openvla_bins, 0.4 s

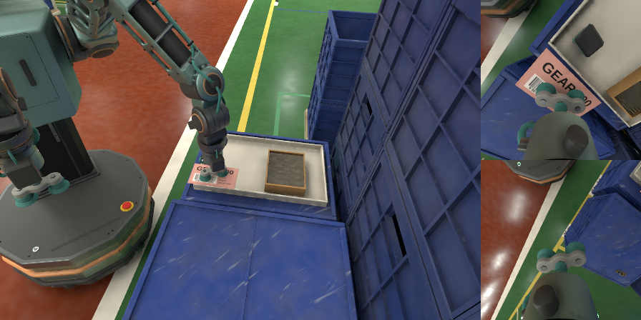R -329 55 478, -3 73 69, 81 -39 44, 40. L -72 43 775, -2 73 68, 93 -24 29, 0. Camera 1137, 3 -73 -69

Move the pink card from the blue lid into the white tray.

128 128 128 128 128 128 255 147 77 184 128 128 128 0
